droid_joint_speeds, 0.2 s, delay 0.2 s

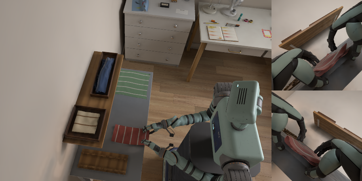R joints -7 5 -21 109 -4 -13 19, 450 -81 807, 66 31 -68, 69 10 72, 46, tips 13 10 104, 18 68 105, 3 68 105. L joints -4 -4 -27 103 -22 -14 30, 452 -1 807, 65 -34 -68, -68 14 -72, 46, tips 13 -10 104, 18 -69 105, 3 -69 105. Torso joints 245. Base. Camera 515 457 2111, 3 -55 -83, -99 -11 4

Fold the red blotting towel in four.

[0.06, 0.00, 0.02, -0.04, 0.02, -0.02, 0.02, 0.42, 0.000, 0.000, 0.000, 0.000, 0.000, 0.000, 0.000, 0.000, 0.000, 0.08, 0.03, -0.01, -0.05, -0.13, -0.04, 0.20, 0.43, 0.000, 0.000, 0.000, 0.000, 0.000, 0.000, 0.000, 0.000, 0.000, 0.004, 0.000, 0.000, 0.00]
